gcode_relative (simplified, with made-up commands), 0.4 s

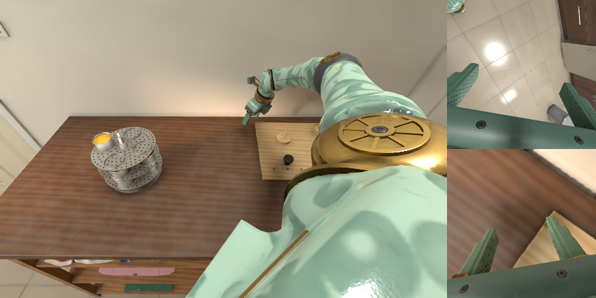R 415 -700 71, 33 -4 -94, -13 -99 0, 66. L 349 208 328, -19 48 -86, 4 88 48, 110. Base. Head -53 46. Camera 88 -65 608, 42 -56 -72, -80 -60 0

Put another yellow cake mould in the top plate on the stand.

T2 G91 G1 X-0.3 Y-0.2 Z0.1
M100 (base) -39.2 -28.1 -2.3
